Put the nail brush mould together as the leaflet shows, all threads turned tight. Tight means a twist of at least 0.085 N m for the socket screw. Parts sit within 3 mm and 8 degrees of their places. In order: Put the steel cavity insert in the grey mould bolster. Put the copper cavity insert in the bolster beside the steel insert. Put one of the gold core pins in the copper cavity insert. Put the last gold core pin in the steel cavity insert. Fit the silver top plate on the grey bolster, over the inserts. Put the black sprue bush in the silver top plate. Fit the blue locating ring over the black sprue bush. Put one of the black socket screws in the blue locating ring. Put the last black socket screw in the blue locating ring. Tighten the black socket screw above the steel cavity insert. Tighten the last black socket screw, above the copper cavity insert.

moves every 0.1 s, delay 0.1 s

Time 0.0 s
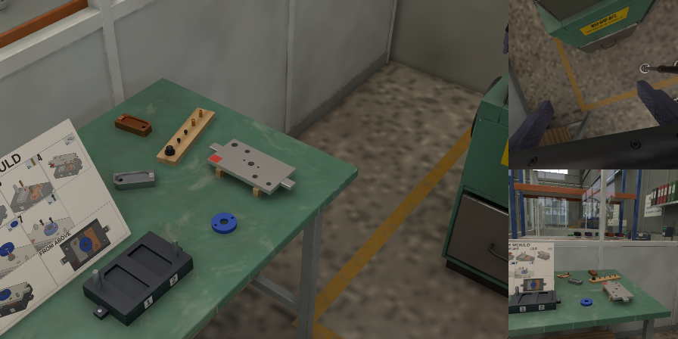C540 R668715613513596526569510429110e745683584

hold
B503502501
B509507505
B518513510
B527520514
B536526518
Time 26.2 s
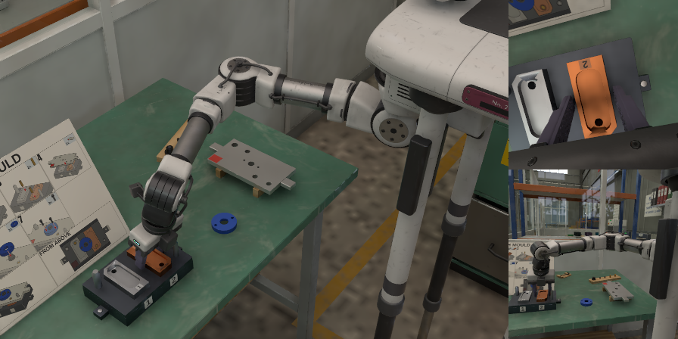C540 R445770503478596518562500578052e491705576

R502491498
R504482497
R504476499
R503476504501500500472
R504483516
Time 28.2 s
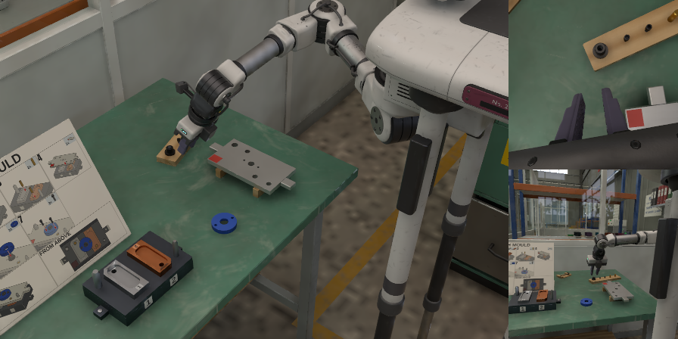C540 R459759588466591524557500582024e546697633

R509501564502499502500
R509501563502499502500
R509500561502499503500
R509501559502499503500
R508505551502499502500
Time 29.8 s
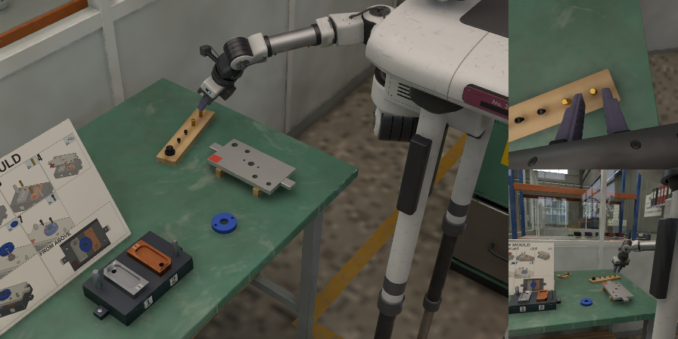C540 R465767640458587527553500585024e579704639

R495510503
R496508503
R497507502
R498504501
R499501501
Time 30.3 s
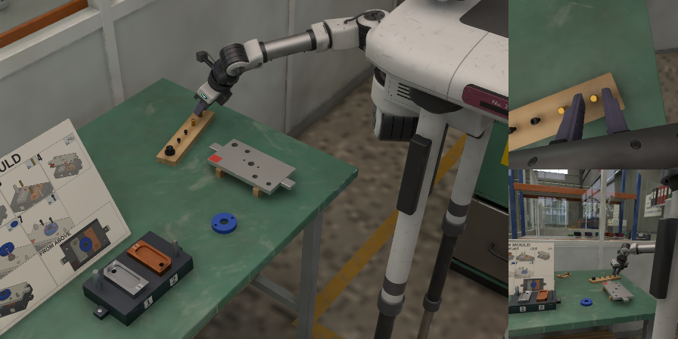C540 R463772641458587527553500584024e576708639

hold
R500500500500500500476
hold
hold
hold
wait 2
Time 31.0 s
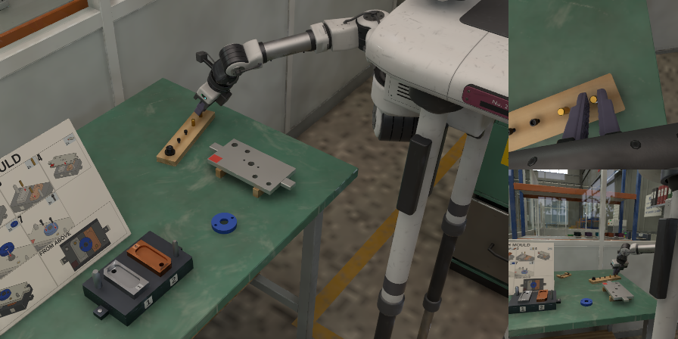C540 R463772641458587527553500585009e576708639

hold
hold
R500492500
R500483499
R500478496500499500500
R499478492
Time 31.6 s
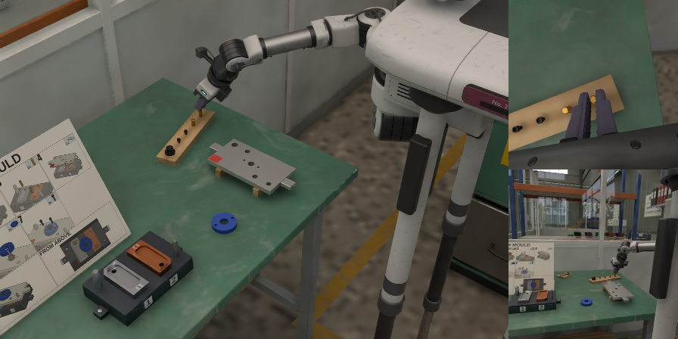C540 R463767641458587527553500585009e576706639

R498484481500497500500
R497491467500494500500
R496495454500492500500
R494496445500490500500
R494497439500489500500
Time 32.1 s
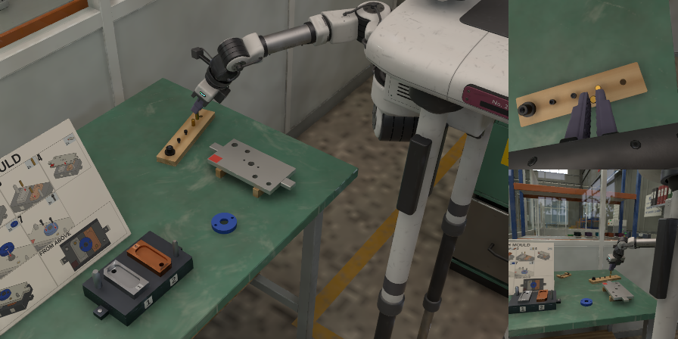C540 R461761625455586523545500589009e574702638

R494498436500489500500e475495497
R494497435500489500500e472493496
R494497435499488500500
R494497435499488500500
R494497435500489500500
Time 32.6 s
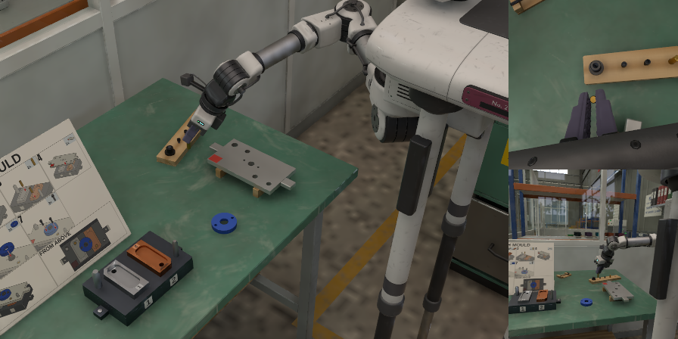C540 R458759587451586512523500597009e557699636

R495497435500489500500
R495497435500489500500
R494497435500488500500
R494497435500488500500
R495496435500489500500
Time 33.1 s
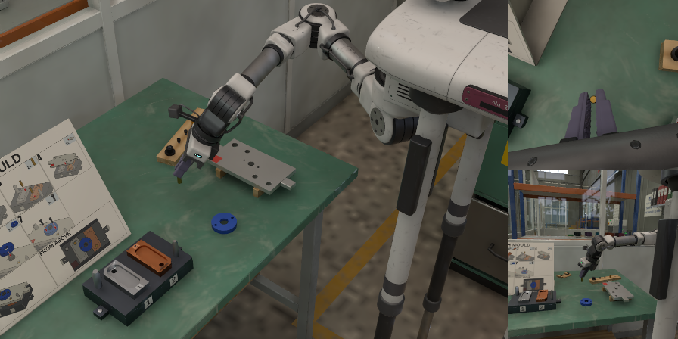C540 R455757552449586502502499600009e533699627

R495496435500489500500
R495496435500488500500
R495497435499488500500
R495497437499489501500e463496462
R496497440500490501500e466497461
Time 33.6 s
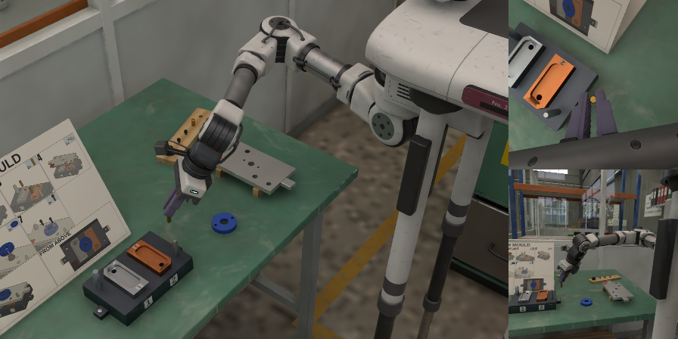C540 R452756517450586491481499598009e510698608

R496499448500491500500e472499464
R497502458499493500500e479503470
R498507473499495500500
R499510486500497500500
R499507495
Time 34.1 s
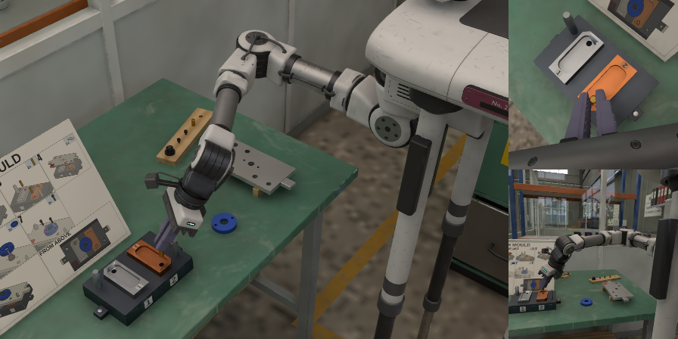C540 R451758498452586485470499595009e500699594

hold
R500500500
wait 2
R500502500
R500504500
R500505500
R500505500500500501500
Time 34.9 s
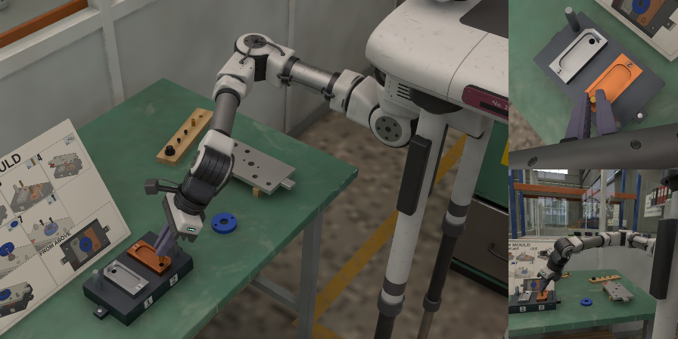C540 R451759498452586485470499595009e500700594

R500505500
R500506500
R500506500
R500505500
R500505500
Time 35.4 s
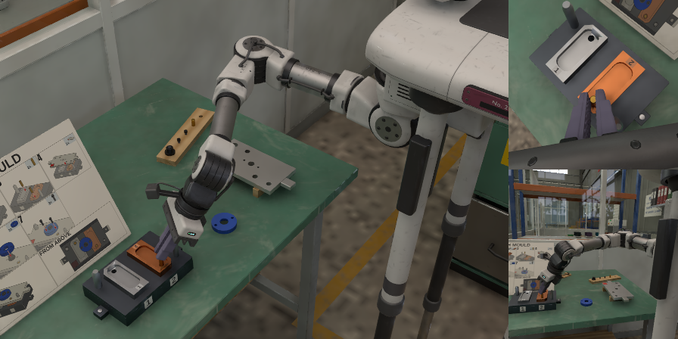C540 R451762498451586485470499595009e499701594

R500505500
R500505500
R500506500
R500506500
R500505500
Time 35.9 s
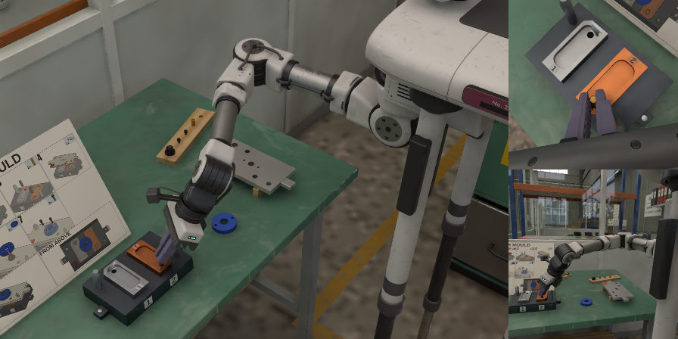C540 R451765498451586485470499595009e499703593

hold
hold
R500501500
R500500500500500499510
hold
hold
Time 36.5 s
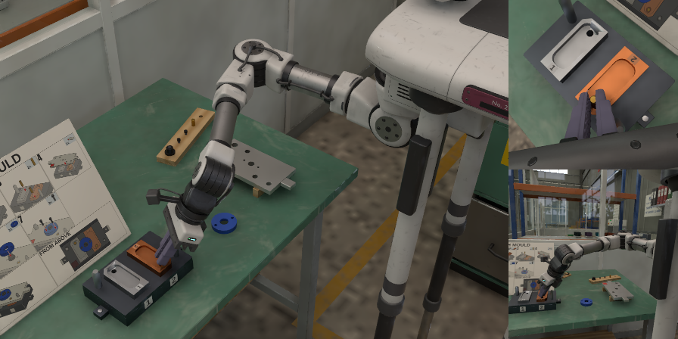C540 R451766498451586485470499595009e499704593

hold
R501499500
R505492502
R508485503
R508479504
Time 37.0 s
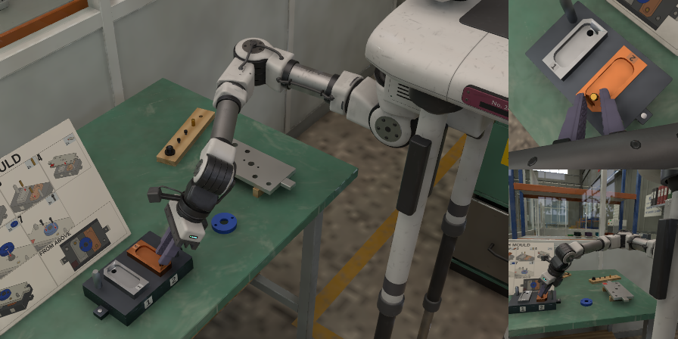C540 R452764498451586485470499595019e499703594

R505477505500500500505
R504483513500502500500
R502490524500504500500
R502497537500505500500
R502501546500507500500
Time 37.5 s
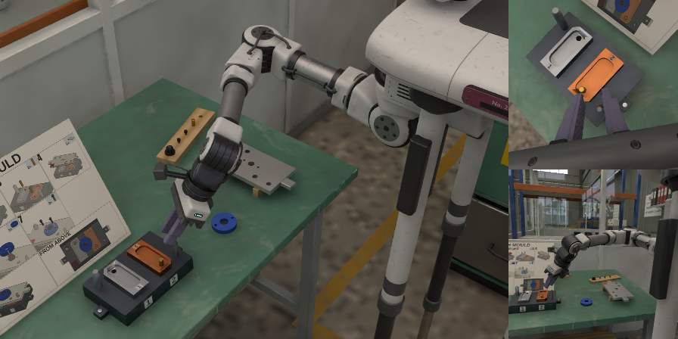C540 R454755506450586487473499596024e504698600

R503503554500508500500
R503503559500509500500
R503503562500510500500
R504503562500510500500
R504503562500509500500
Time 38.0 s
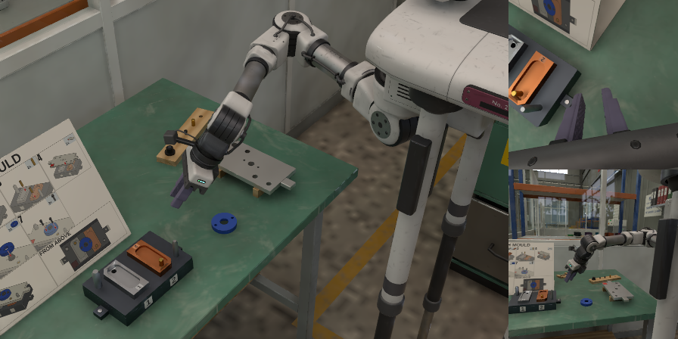C540 R456756540448586496491500600024e527699623

R504502562500509500500e546499526
R504502563500510500500e545498521
R504503562500510500500e544500518
R503503562500510500500
R503503562500509500500
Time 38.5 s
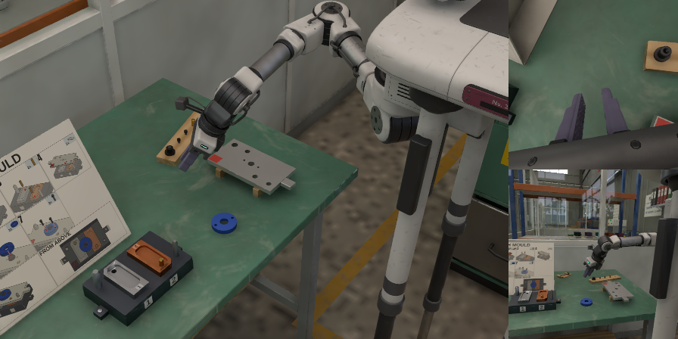C540 R458758573448586504509500600024e551699635

R504503562501509500500
R504502562501510500500
R504502562500510500500
R504502562500510500500
R504502560500509500500
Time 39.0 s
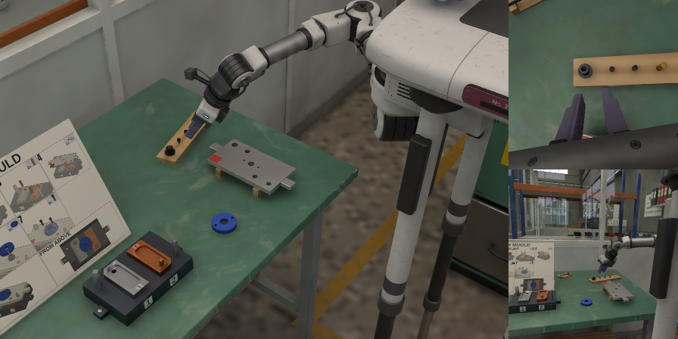C540 R460759603450586512524500597024e567701638

R504503556500509500500
R504507547500507500500
R503510536500505500500
R501513522501504500500
R500513510
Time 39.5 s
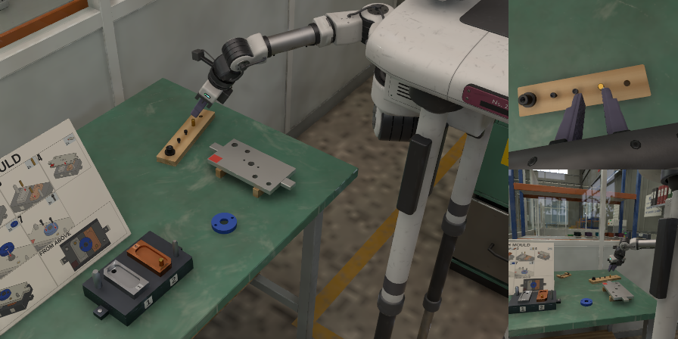C540 R462763628452586518537501593024e577703639

R500508503
hold
hold
hold
R497505501
R494510502
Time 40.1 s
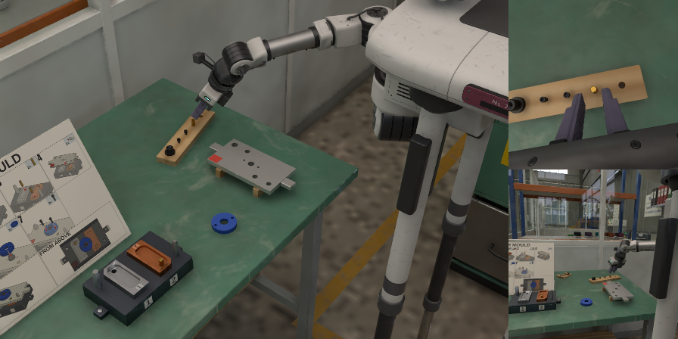C540 R462766629452586520538500593024e577705639

R493512503
R494511502
R495509502
R496507502
hold
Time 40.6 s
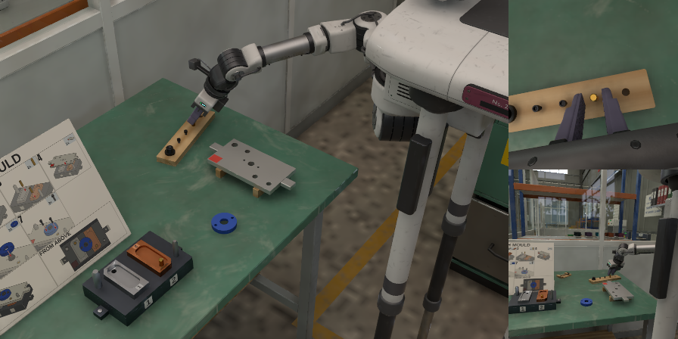C540 R459771631452586520538500593024e574708639

R499501500
R500500500500500500476
R500500500
hold
hold
hold
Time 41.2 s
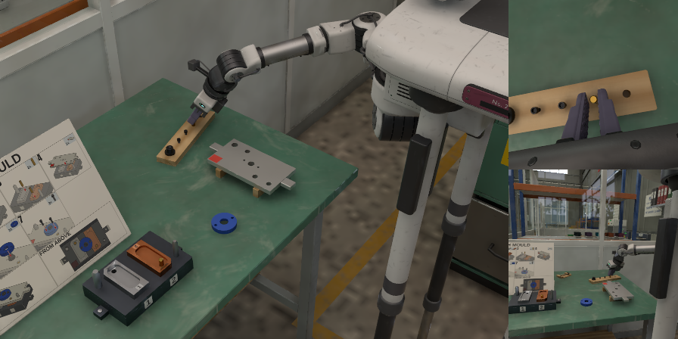C540 R458772631452586520538500593010e573709639

hold
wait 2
R500492500
R500483499
R499478496e501486500
R498478492500499501500e498484499
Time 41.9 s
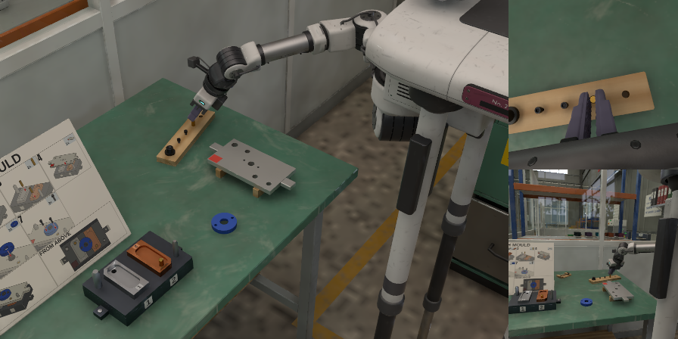C540 R458769631452586520538500593008e574707639

R495484481500497500500e493488499
R492490469500495500500
R489495456500494500500
R487497447500492500500
R486497441500491500500
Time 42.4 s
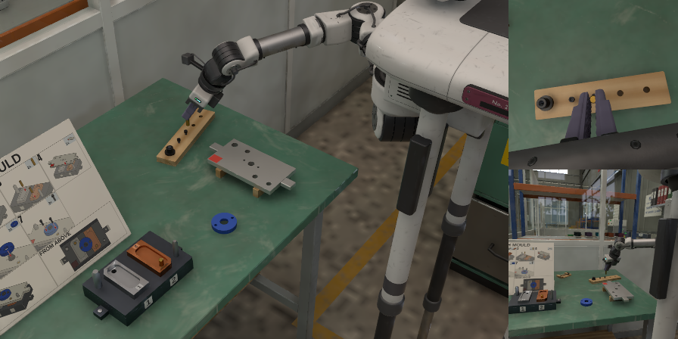C540 R455761618451585517532500595008e568702638

R485497439500491500500
R485497438500491500500
R485497437500491500500
R485497437499491500500
R485496437499491500500
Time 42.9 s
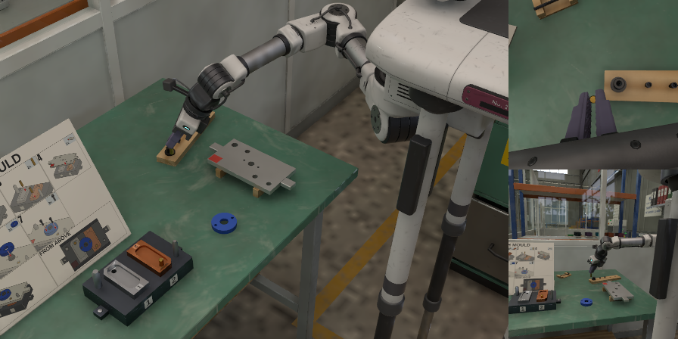C540 R446759582449585508514499599008e545701632

R485496437500491501500
R485497438500491501500
R485497438500491500500e457496473
R485497437500490500500
R485496437500490500500
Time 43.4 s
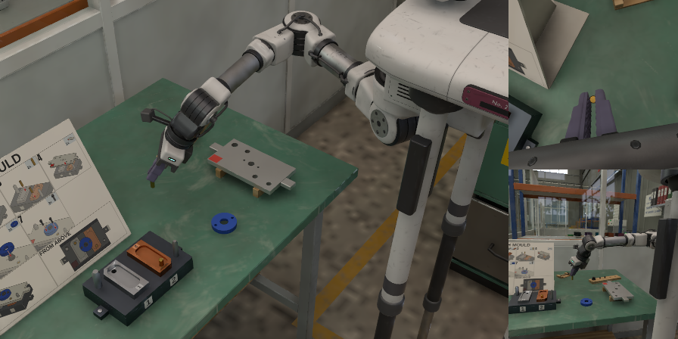C540 R438757548448585499497499600008e521700619

R486496437500491501500
R486496438500491501500
R486496438500491500500
R486496440500491500500
R487497442500492501500
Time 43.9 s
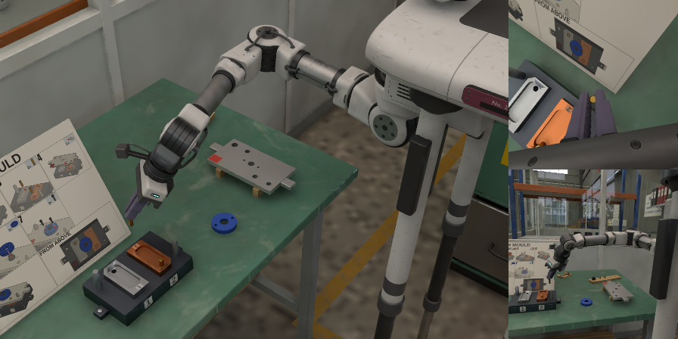C540 R431756515449585491480499598008e502700597

R489499450499493501500
R491502461499494501500
R494507475500496500500
R497510486500498500500
R499507494
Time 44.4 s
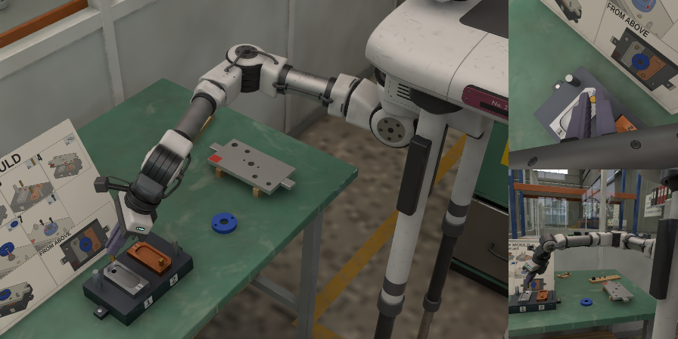C540 R426757494450585485470499596008e495702584

hold
hold
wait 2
R500501501
R500503501
R501505501
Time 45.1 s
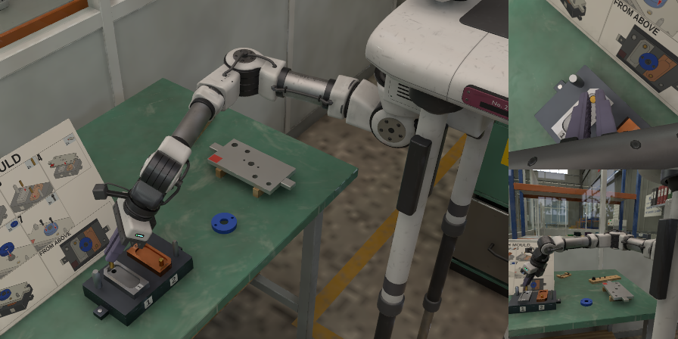C540 R426759493450585485470499595008e494703583

R501506501
R501506501
R500506500
R500506500
R500506500
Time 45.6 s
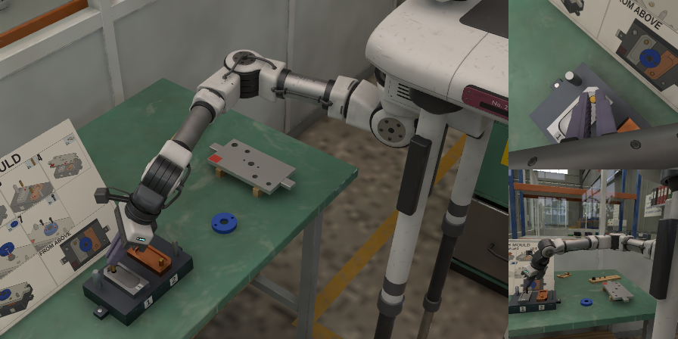C540 R426762493450585485470499595008e494705583

R500505500
R500506500
R500506500
R500505500
R500505500
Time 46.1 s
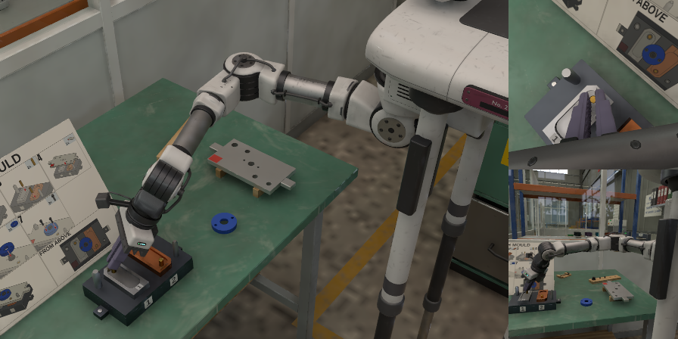C540 R426765493450585485470499595008e494706583

R500506500
R500505500
hold
hold
R500501501
R500500501500499499510
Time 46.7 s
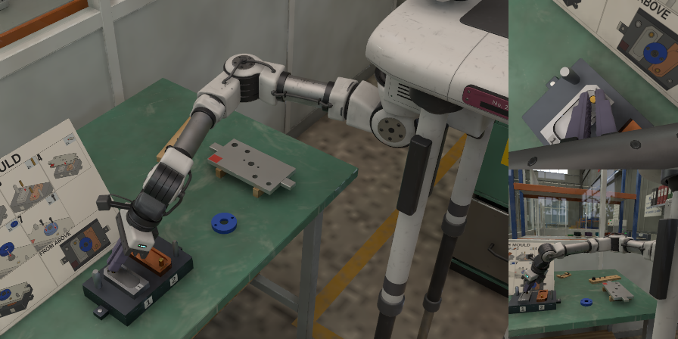C540 R426766493449585485470499595008e494707583

hold
hold
hold
R501498500
R504492501
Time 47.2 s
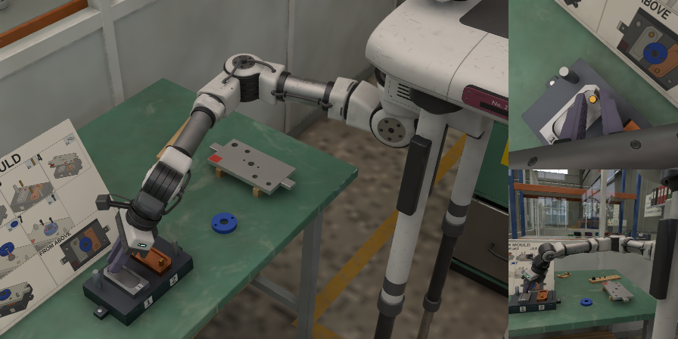C540 R426766493450585484469500595018e494707584

R508485503500501500540
R511479506500502500540
R512477509500502499540
R514484515501504497540
R516492522501506496540
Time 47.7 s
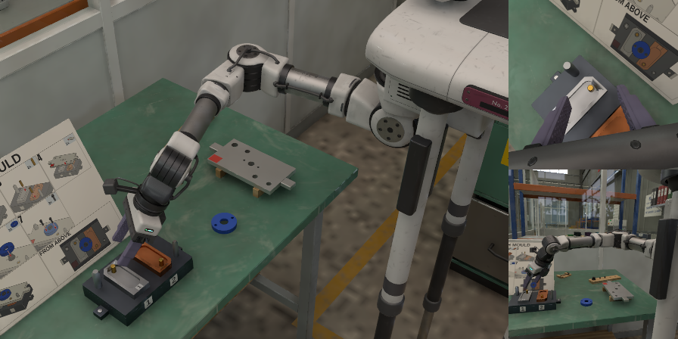C540 R431757497450586485472500596068e496703587

R522499529499508496535
R527502537498510496500e519496531
R531504543496511497500e526498538
R534505547495512499500
R535505549495513500500
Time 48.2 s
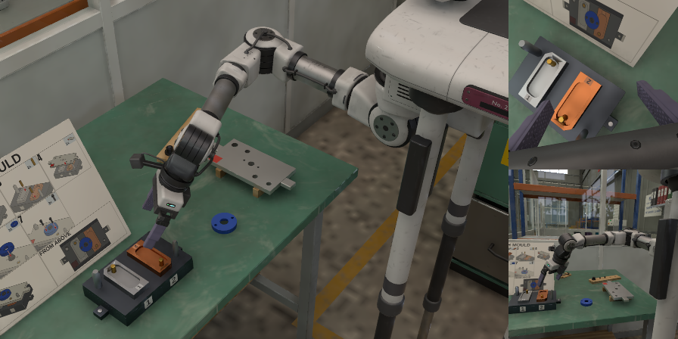C540 R447757518453588491491506599110e509700607

R536504549495513500500
R536504549496514500500
R536504550498515500500
R536505550499515499500
R536505550499516497500
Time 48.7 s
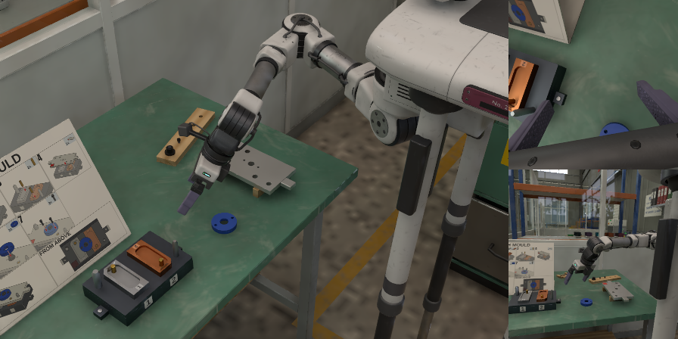C540 R466759544451587498517512598110e533703627

R537505551500516493500
R538505551500516487500
R539506548498516481500
R538506545496515477500
R535505539495513477500
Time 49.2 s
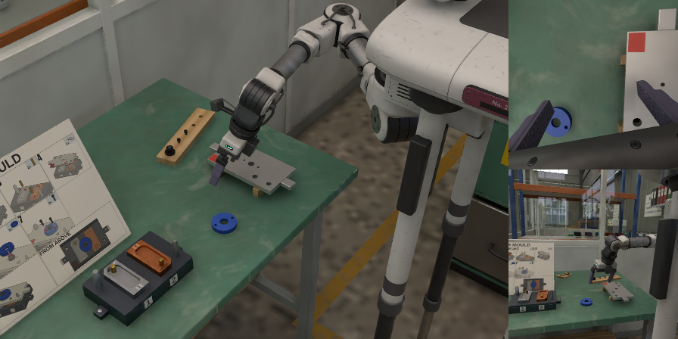C540 R485761568471596507544507589110e553702635

R530505533495511480500
R523508527495509486500
R517511521496507491500
R512513514498505495500
R507512508499503497500
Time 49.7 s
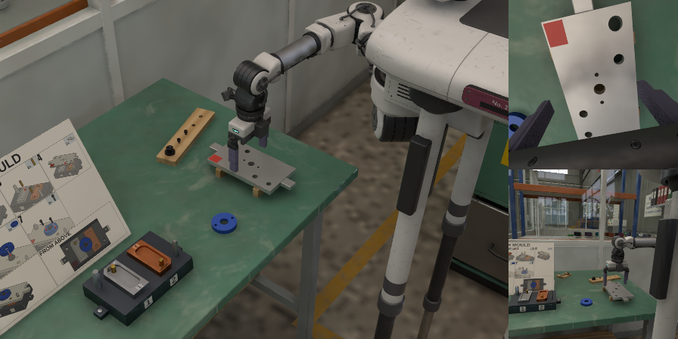C540 R498766583499600500560500580110e570703638

R503508504
hold
hold
hold
R499501499
R499503498
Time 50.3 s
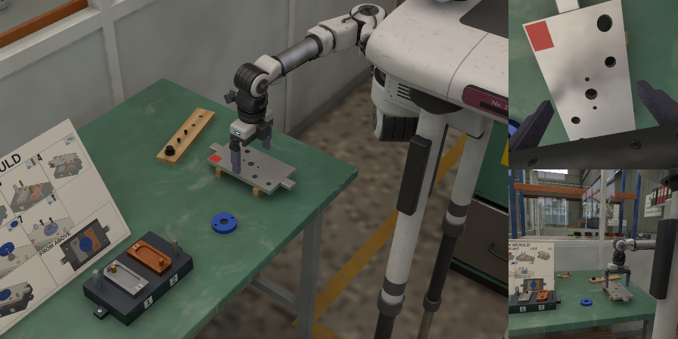C540 R499768584500600500561500579110e571704638

R499504498
R499505499
R500506500501501500500
R500506500
R500505500
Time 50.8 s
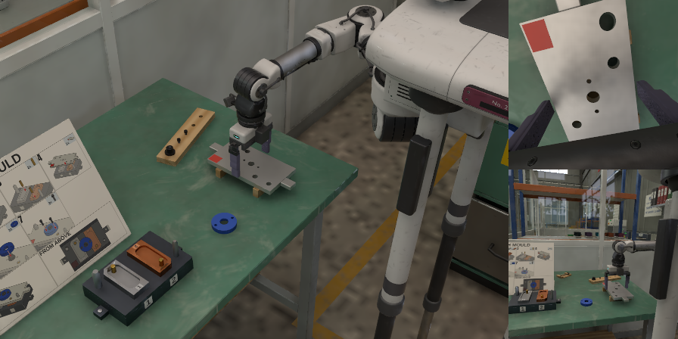C540 R499771583500600501562499579110e569705638

R500505500
R500505500
R500505500
R500505500
R500505500
